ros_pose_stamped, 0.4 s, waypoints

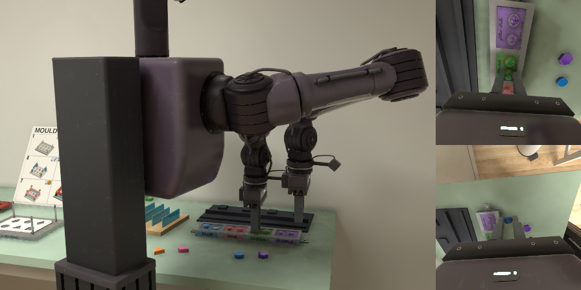R 379 -210 97, 0 0 -100, -97 -26 -1, 19. L 406 -71 34, 1 0 -100, -96 -26 -1, 19. Base. Camera -706 -617 497, 84 51 -18, 51 -86 -1
right_pose: {position: {x: 0.3786, y: -0.2105, z: 0.0975}, orientation: {x: -0.794, y: 0.608, z: -0.001, w: 0.003}}
right_gripper: {position: 0.0186}
left_pose: {position: {x: 0.4061, y: -0.0707, z: 0.0344}, orientation: {x: -0.795, y: 0.607, z: -0.003, w: 0.003}}
left_gripper: {position: 0.0188}
base: {forward: 0.0000, left: 0.0000, turn_left: 0.000}

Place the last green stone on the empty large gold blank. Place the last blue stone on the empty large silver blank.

right_gripper: {position: 0.0160}
left_pose: {position: {x: 0.4059, y: -0.0709, z: 0.0321}, orientation: {x: -0.794, y: 0.607, z: -0.003, w: 0.003}}
left_gripper: {position: 0.0338}
base: {forward: 0.0000, left: -0.0001, turn_left: 0.000}
